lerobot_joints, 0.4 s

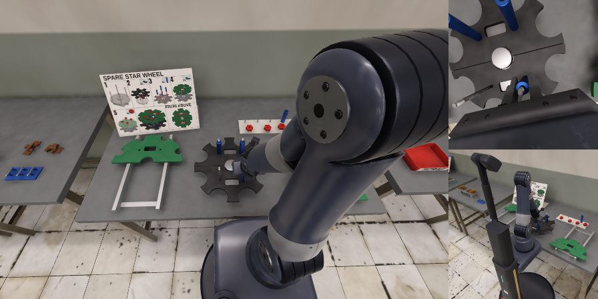R joints -13 17 134 -20 11 31, 342 52 114, 34 1 -94, 3 -100 0, 22. Torso joints 539. Base. Head -3 54. Camera 13 150 734, 58 -3 -81, -5 -100 0
{"j1.pos": -13.3, "j2.pos": 16.5, "j3.pos": 134.2, "j4.pos": -20.5, "j5.pos": 10.6, "j6.pos": 31.0, "grip.pos": 20, "t1.pos": 539.1, "forward.pos": 0.0, "left.pos": 0.0, "turn_left.pos": 0.0, "pan.pos": -3.0, "tilt.pos": 54.5}

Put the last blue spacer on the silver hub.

{"j1.pos": -13.4, "j2.pos": 16.6, "j3.pos": 134.2, "j4.pos": -20.8, "j5.pos": 10.5, "j6.pos": 31.5, "grip.pos": 37, "t1.pos": 539.1, "forward.pos": 0.0, "left.pos": 0.0, "turn_left.pos": 0.0, "pan.pos": -3.0, "tilt.pos": 54.5}
